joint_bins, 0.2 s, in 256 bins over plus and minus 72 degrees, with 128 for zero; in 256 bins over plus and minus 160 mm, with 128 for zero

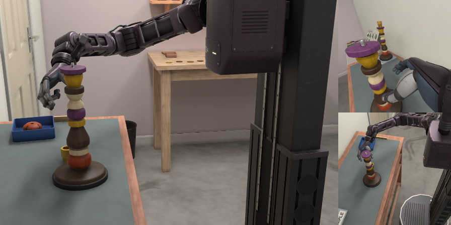R joints 58 43 -63 99 -86 46 -154, 497 -13 1066, -34 63 -70, 88 48 1, 61, tips 13 3 105, 20 76 106, 6 75 105, -8 34 55, -18 33 50. Torso joints 770. Base. Camera 477 1033 1359, -22 -93 -30, -97 23 0

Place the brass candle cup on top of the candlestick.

129 129 130 125 132 130 124 191 128 128 128 128 128 128 128 128 128 128 128 128 128 128 128 128 128 128 128
